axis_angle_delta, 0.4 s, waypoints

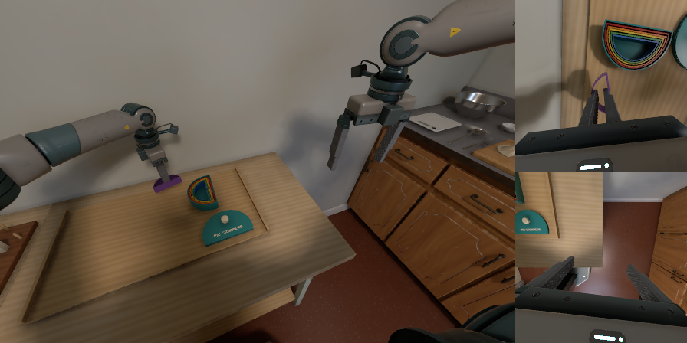R 466 -361 282, 0 0 -100, 0 -100 0, 128. L 732 199 82, 0 0 -100, -91 -42 0, 14. Base. Camera 138 -20 591, 73 -17 -66, -23 -97 0

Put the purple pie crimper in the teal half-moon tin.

right position: 0.0 0.0 0.0
left position: -2.9 -7.6 0.0; rotation: 0.00 0.00 1.00 45.8; gripper: 1.8
base: 0.0 0.0 0.0
